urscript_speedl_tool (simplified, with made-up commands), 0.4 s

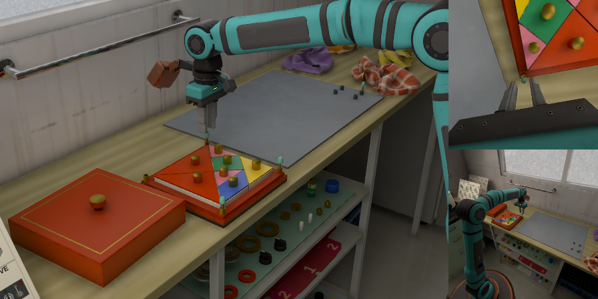R -39 619 1331, 0 100 0, -58 0 -81, 26. Base. Camera 1507, 0 46 89, 100 -1 0

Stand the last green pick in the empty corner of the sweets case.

speedl(in_tool([0.038, -0.146, -0.014, 0.00, 0.00, 0.00]), a=5)
rq_move(195)
set_base([0.000, 0.000, 0.000])
